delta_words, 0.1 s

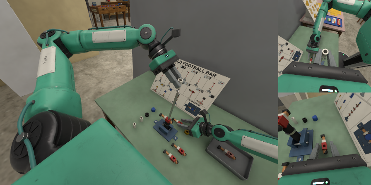R 255 581 341, -55 59 59, 73 -1 69, 36. L 149 251 313, 58 59 -56, -69 -1 -72, 19. Base. Camera 608, 0 69 72, 100 0 0

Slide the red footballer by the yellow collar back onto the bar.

R left 1 down 7 away 2 tipaway 0 L right 3 down 6 near 2 tipaway 0 close 4 B500500500
